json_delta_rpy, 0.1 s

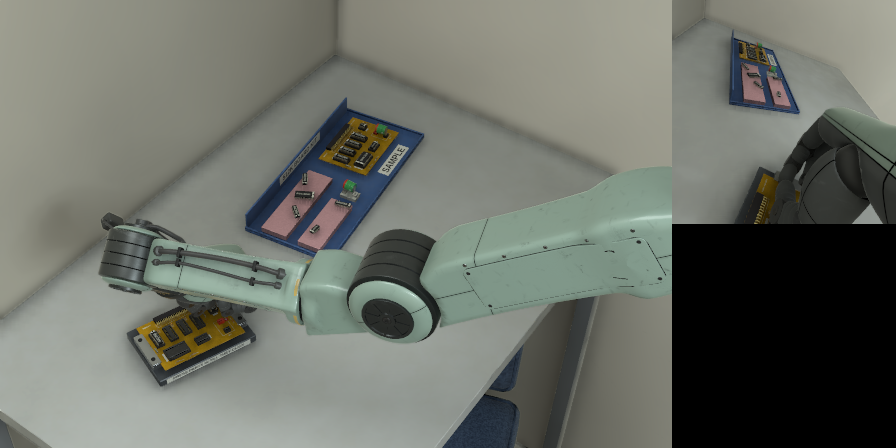R 720 72 29, 19 -9 -98, -35 -94 2, 0, tips 22 48 128, 25 64 132, 8 52 90, -13 48 80. Base. Camera -57 782 1193, 45 -56 -69, -78 -63 1

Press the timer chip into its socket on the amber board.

{"arm": {"position": {"x": -0.1, "y": -0.3, "z": -3.5}, "thumb": {"thumb_x": 0.5, "thumb_y": 1.4, "thumb_z": -0.1}, "index": {"index_x": 0.4, "index_y": -1.2, "index_z": -0.4}, "middle": {"middle_x": 0.0, "middle_y": -0.5, "middle_z": -2.1}, "ring": {"ring_x": 0.0, "ring_y": 0.0, "ring_z": -2.0}}}
